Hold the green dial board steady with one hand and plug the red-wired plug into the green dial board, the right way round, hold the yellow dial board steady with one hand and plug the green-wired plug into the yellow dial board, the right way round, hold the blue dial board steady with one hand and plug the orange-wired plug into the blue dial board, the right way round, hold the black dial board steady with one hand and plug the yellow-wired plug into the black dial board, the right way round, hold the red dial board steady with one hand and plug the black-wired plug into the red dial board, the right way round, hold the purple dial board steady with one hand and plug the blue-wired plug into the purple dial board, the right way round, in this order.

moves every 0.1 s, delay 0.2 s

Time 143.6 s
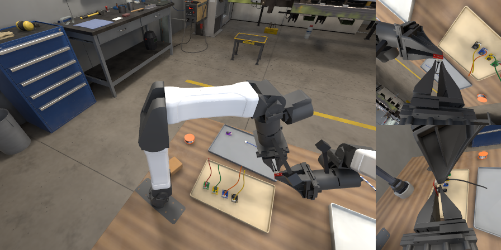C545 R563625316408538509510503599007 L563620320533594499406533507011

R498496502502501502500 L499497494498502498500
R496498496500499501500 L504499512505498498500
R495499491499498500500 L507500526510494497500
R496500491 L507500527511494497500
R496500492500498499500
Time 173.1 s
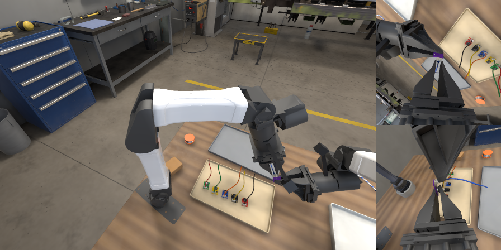C545 R561626314408539506509503600007 L561621318539592502408539506011

L468476403459527503500
hold
hold
hold
hold
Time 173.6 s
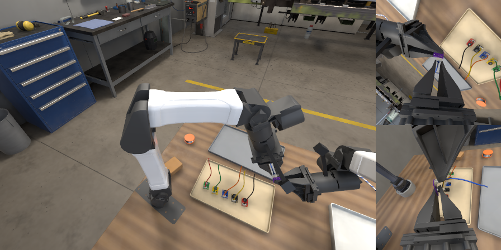C545 R561626314408540506508504600007 L561621318542591502409542505011

R515480538
hold
hold
R517479541511512512500 L465469394455531503500
R519477545512513513500 L462464386450534503500
R520476545 L462463385449534502500
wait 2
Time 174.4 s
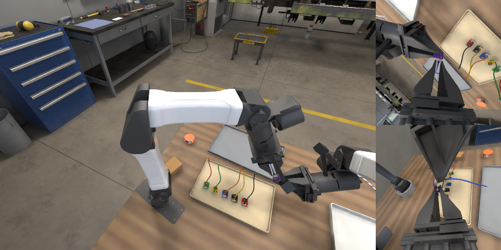C545 R561626314408539507509504600007 L561621317542591501409542506011

hold
R512482533509509510500 L478475419466524500500
R505488522506506507500 L492485451480514498500
R501492513504503505500 L498490474490507497500
R498496505502501503500 L502494493498502496500
R496498498501499502500 L504496510504497496500
R494500493500498500500 L506498524509493496500
R496500492499498500500 L506498525510493497500
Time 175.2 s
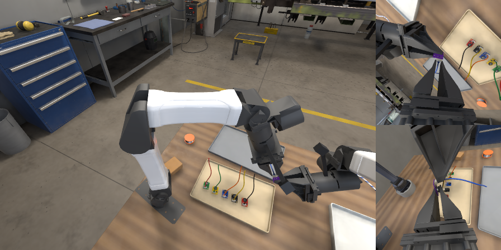C545 R561625313408539505507504600007 L562621319544590504410544505011

R496500492 L506497523
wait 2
R498499497499500501512 L504496510505497497500
R499498501500501502500 L503495499501500497500
R499497501 L503494497500501497500
R501498500500501501500 L503495499501500498500
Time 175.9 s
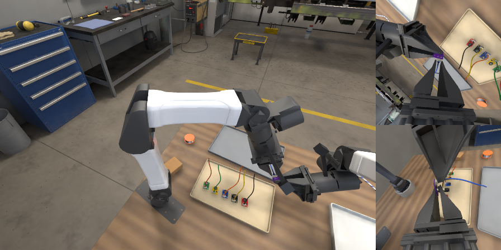C545 R560625313408539505507503600019 L562621319544590505410544504011

R514499499503500499500 L498500500503499500500
R530498498508499497500 L494506497506498503500
R550498501523499494500 L499516491512497508500
R562499503539500491500 L506525485519497512500
R566503502548499487500 L510530484525498514500
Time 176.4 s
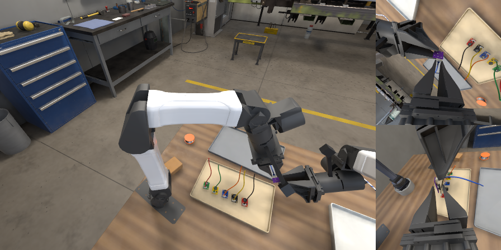C545 R565624312408539507506498600019 L562622318543590508410543506011

R564507499549498483500 L508529485528499514500
R565509498549497478500 L496531490533502516500
R563509498546498476500 L486536496535504518500
R550505499535498480500 L483544505529505517500
R533501500522499487500 L488548511520505512500
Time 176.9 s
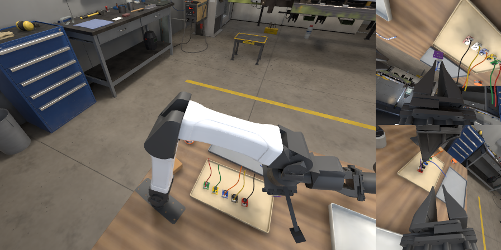C545 R599625311420544540491424564019 L563637312522583552403514519011

R519498502511500493500 L490542514511502508500
L493533514
R504499502 L497520510
hold
hold
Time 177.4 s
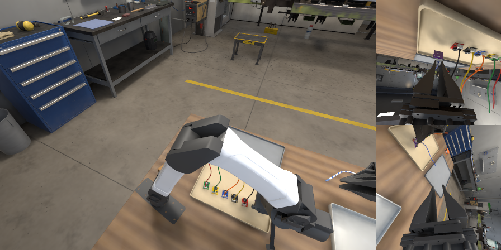C545 R610626311426545551476413542019 L559655316515571569403496525011

hold
hold
hold
hold
hold
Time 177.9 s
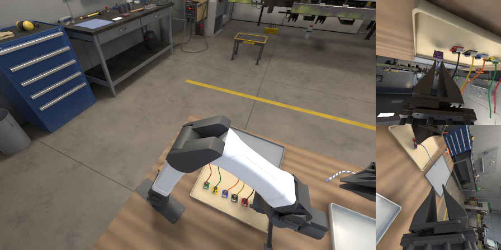C545 R610626311426545551476413542019 L559655317514571569403495525011

hold
hold
hold
L500503500500500498509
L500503498500500495500
L499507497
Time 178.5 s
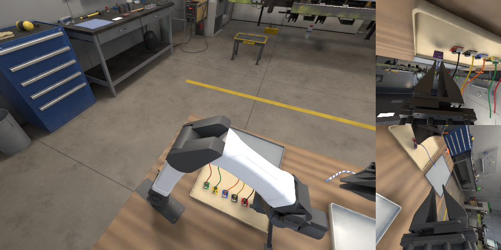C545 R610626311426545551476413542019 L559655317514571569403495525011

L498508496501500499500
L497508494500500500509
L495509493500500501500
L494512491500500502500
L494513490
